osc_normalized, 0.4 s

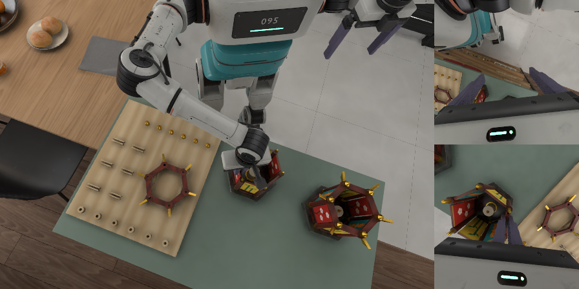R 501 -119 969, 0 0 -100, 1 -100 0, 8. L 241 236 1183, 0 0 -100, 0 100 0, 128. Base. Camera 674 -260 1772, -32 10 -94, 16 99 5

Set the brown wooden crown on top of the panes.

[0.000, 0.000, 0.065, 0.000, 0.000, 0.000, 0.86, 0.000, 0.000, 0.000, 0.000, 0.000, 0.000, -1.00, 0.000, 0.000, 0.000]
